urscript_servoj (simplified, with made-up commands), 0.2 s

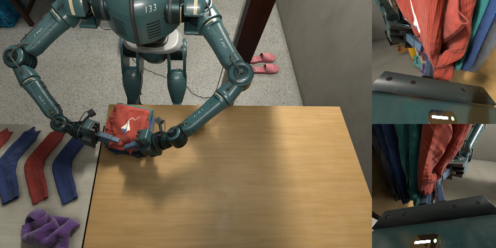R joints 64 46 -87 88 -15 35 -30, 514 -55 73, 18 96 -20, -27 25 93, 7. L joints 80 34 -101 81 -29 34 -7, 534 -3 67, 9 -88 -46, 25 47 -85, 6. Torso joints 329. Base. Camera 799 219 859, -43 -1 -90, -7 100 2
right: servoj([1.1184, 0.8058, -1.5191, 1.5293, -0.2579, 0.6134, -0.5231])
right: rq_move(239)
left: servoj([1.3979, 0.5849, -1.7633, 1.4149, -0.5092, 0.5905, -0.1306])
left: rq_move(242)
set_torso([0.329])
set_base([0.000, 0.000, 0.0000])

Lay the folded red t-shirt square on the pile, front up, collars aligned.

right: servoj([1.1213, 0.7975, -1.5199, 1.5213, -0.2594, 0.6114, -0.5203])
left: servoj([1.3940, 0.5832, -1.7591, 1.4018, -0.5071, 0.6011, -0.1364])
left: rq_move(238)
set_base([0.000, 0.000, 0.0001])
